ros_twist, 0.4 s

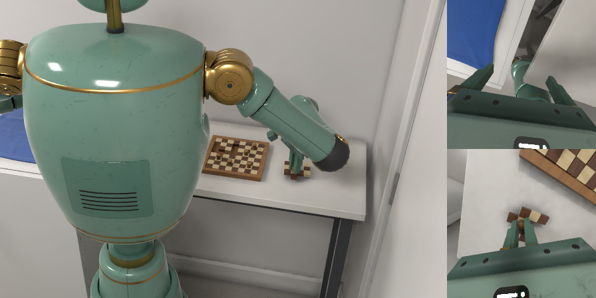R 327 -447 33, 0 0 -100, 87 49 0, 13. L 366 185 73, 0 0 -100, 0 -100 0, 110. Base. Camera -1075 -247 1119, 81 1 -59, 3 -100 3

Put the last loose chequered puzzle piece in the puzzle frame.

right_twist: {linear: {x: -0.002, y: 0.001, z: 0.067}, angular: {x: 0.00, y: 0.00, z: 0.00}}
right_gripper: {position: 0.000}
left_twist: {linear: {x: 0.000, y: 0.000, z: 0.000}, angular: {x: 0.00, y: 0.00, z: 0.00}}
left_gripper: {position: 0.110}
cmd_vel: {linear: {x: 0.000, y: 0.000}, angular: {z: 0.000}}
